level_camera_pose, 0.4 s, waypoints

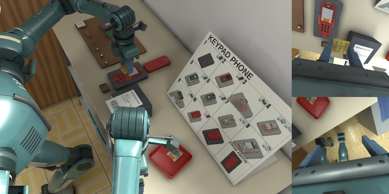R -27 622 248, 0 100 0, 21 0 -98, 110. L -68 696 662, 0 100 0, 53 0 -85, 41. Base. Camera 841, 0 80 60, 100 0 0
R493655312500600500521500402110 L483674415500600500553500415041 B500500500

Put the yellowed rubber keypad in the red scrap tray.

L498670379500600500560500420028
